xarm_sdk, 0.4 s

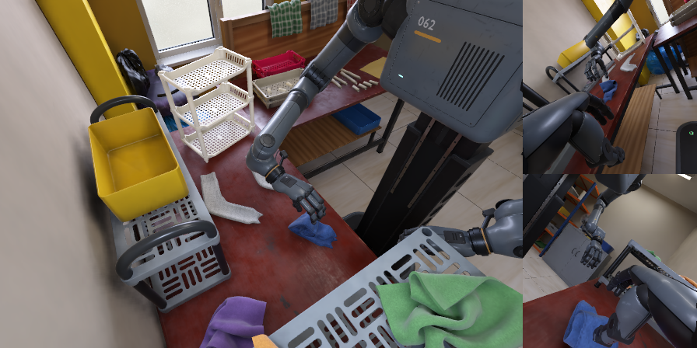R 353 -55 86, -15 50 -85, -25 81 53, 68, tips 16 4 123, 27 89 125, 6 89 124, -16 89 121. L 158 178 57, 18 -17 -97, -69 68 -25, 52, tips 17 -12 124, 27 -81 124, 6 -81 124, -16 -82 121. Base. Camera 669 255 743, -30 -59 -75, -87 49 -3
right.set_servo_cartesian([353.2, -55.5, 86.4, 148.3, 0.1, -163.1])
right.set_gripper_position(601)
right.move_thumb(16.3, 4.4, 123.3)
right.move_index(27.4, 88.7, 124.9)
right.move_middle(5.6, 89.0, 124.3)
right.move_ring(-16.4, 89.4, 120.6)
left.set_servo_cartesian([158.4, 177.5, 57.2, -165.6, 0.3, -134.8])
left.set_gripper_position(460)
left.move_thumb(17.0, -12.4, 123.6)
left.move_index(26.7, -80.9, 124.3)
left.move_middle(5.6, -81.0, 124.4)
left.move_ring(-15.7, -81.5, 121.1)
base.move(0.0, 0.0, 0.0)

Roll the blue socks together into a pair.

right.set_servo_cartesian([358.9, -74.9, 61.0, 138.6, -0.1, -165.7])
right.set_gripper_position(613)
right.move_thumb(16.4, 3.9, 123.3)
right.move_index(27.2, 89.1, 124.9)
right.move_middle(5.6, 89.4, 124.3)
right.move_ring(-16.2, 89.9, 120.6)
left.set_gripper_position(463)
left.move_thumb(17.1, -12.1, 123.5)
left.move_index(26.5, -81.0, 124.3)
left.move_middle(5.6, -81.1, 124.1)
left.move_ring(-16.0, -81.3, 121.1)
base.move(0.1, 0.0, 0.0)
